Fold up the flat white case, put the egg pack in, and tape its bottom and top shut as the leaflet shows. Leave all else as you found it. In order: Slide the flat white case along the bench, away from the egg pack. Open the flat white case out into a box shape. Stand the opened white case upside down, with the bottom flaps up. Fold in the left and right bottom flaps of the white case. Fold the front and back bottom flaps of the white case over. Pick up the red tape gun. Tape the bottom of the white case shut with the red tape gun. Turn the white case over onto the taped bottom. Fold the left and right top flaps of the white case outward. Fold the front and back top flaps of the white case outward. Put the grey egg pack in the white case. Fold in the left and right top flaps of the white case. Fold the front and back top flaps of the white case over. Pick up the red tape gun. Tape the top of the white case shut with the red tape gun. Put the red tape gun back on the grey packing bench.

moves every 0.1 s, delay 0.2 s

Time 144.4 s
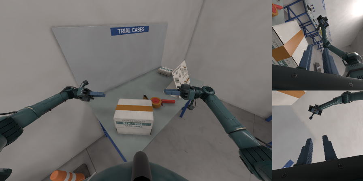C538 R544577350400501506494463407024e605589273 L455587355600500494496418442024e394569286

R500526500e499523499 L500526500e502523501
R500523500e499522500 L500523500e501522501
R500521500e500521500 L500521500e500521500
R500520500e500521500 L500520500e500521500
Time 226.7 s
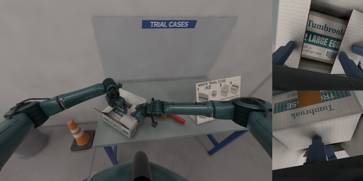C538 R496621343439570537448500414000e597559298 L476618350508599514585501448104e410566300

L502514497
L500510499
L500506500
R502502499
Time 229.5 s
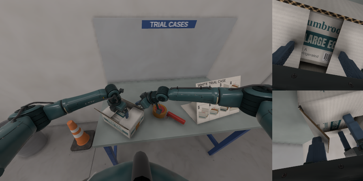C538 R502610354440571538448501415000e598548300 L477623348508599513585500448104e410569299

R492526489 L491454492
R496523494 L490453490
R498515497 L488460486
L484470481501500499500
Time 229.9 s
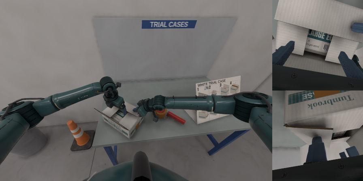C538 R499620350440571537448501415000e596555300 L474606344508599514585500448104e405562298

L478483474503500498500
L473495468504500497500
L474504468503500497500
L478512472502500498500
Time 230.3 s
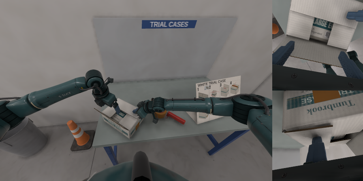C538 R499621349440571537448501415000e596556300 L465598333511598518585500448104e393558290

L487526484501500499500
L496535497
L507522512
L515502524
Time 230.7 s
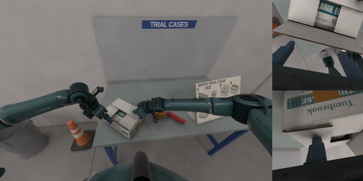C538 R499621349440571537448501415000e596556300 L459607326513597521585500448104e386560280

L516493527502500499500
L514495525504500498500
L514500525506500497500
L516506526508500496500e510503509
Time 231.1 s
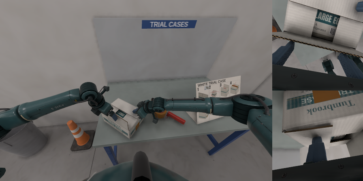C538 R499621349440571537448501415000e596556300 L465607336514596522585500447104e392563287

L516515525508499495500e508507505
L515520524508499495500
L511523519508499495500
L508524514508499495500
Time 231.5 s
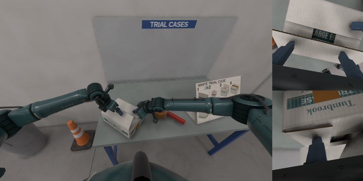C538 R499621350440571537448501415000e596556300 L472612346520592532585500447104e396566290

L505522509507499496500
L503518505506499497500
L501512503
hold
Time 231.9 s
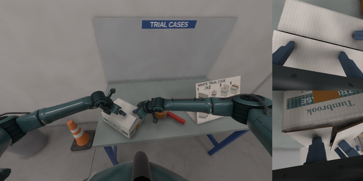C538 R499621349440571537448501415000e596556300 L474620350526587542585500447104e397571287

L499503501501500500500
L499503500
hold
hold
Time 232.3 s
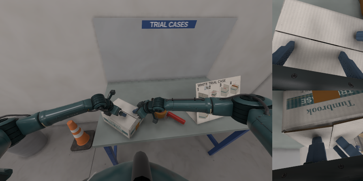C538 R499621349440571537448501415000e596556300 L474621351527586543585500447104e396571287

R499481500e502486502 L499480500
R500460500499500500540e506473502 L499457501
R505453501500501499540e509468500 L500445501
R513461501499501498540 L501448500
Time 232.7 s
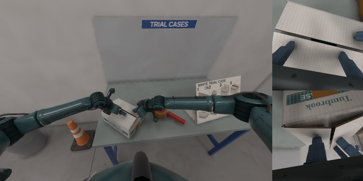C538 R499612349440571537448500415000e597550300 L474612350527586543585500447104e395568287

R529476504496502496540 L500468500
R543489505495502493540 L499489500
R550495505494502492533
R551495504494503492500
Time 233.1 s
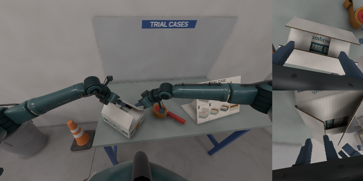C538 R511601350446576535446500416036e605540297 L474598350526586543585500447104e395562290

R551497505494503492500e518489485
R551500504494503492500e516492486
R551501505494503492500e514494487
R551502504494503492500
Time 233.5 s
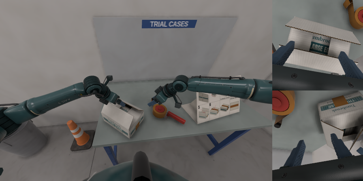C538 R533599352457585530442499419060e613536289 L474598350526586543585500447104e395562290

R552506504494504491500
R551509504494504492500
R550516504494503492500
R548523504494503492500e503504497
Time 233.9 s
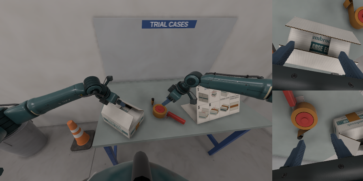C538 R555602354469592525438500422060e619536284 L474598350526586543585500447104e395562290

R545527503494503492500e501504499
R541526503495502493500e501507499
R525517501e500504500
R509506500e501501499
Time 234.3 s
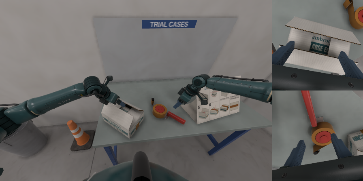C538 R575612356479596518435500424060e620538283 L474598350526586543585500447104e395562290

R500499501
R499500500500501499500
hold
R500499500500500500500
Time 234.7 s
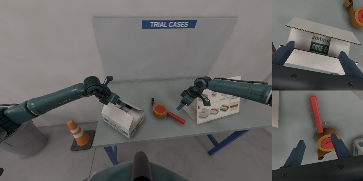C538 R577614356481597517434500425060e620539283 L474598350526586543585500447104e395562290

R500499500
hold
R499504501
R495520503
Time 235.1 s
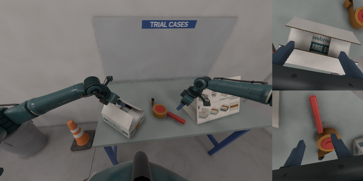C538 R577614356481597517434500425060e620539283 L474598350526586543585500447104e395562290

R491538506500501500500
R489548506
R488548506500501500500
R489543505e483521512
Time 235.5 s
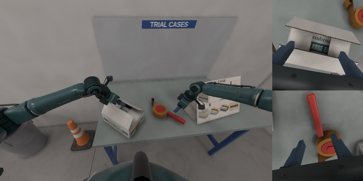C538 R573628358481597517434500425060e616546287 L474598350526586543585500447104e395562290

R491537505e483518511
R494530505e485516509
R496523504
R498513502
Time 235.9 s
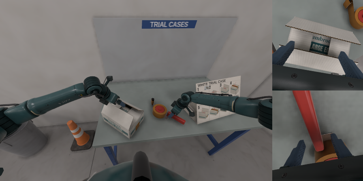C538 R569644360481597517433500425060e608554292 L474598350526586543585500447104e395562290

hold
R500500500
hold
hold
hold
